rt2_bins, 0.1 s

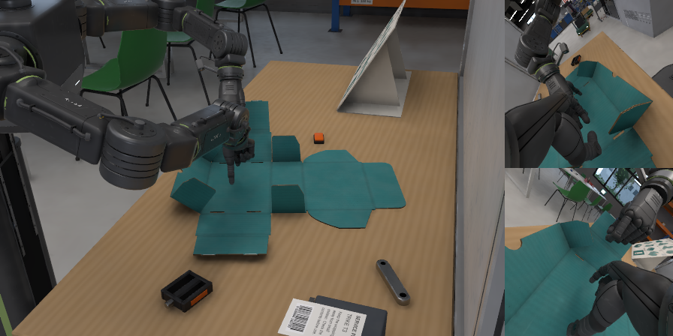R 472 2 45, 0 0 -100, 14 99 0, 48, tips 13 -2 104, 13 80 104, 5 37 63, -8 34 56, -18 33 50. L 453 121 103, 0 9 -100, 0 100 9, 7, tips 15 -25 90, 15 -54 92, 5 -37 62, -8 -33 55, -18 -33 49. Base. Camera 541 -1119 664, -2 88 -48, 100 0 -4

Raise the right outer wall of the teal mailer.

0 128 128 128 128 128 128 102 128 128 128 128 128 128 128 128 128 128 128 128 128 128 128 128 128 128 128 128 128 233 128 128 128 128 128 128 128 128 128 128 128 128 128 128 128 128 128 128
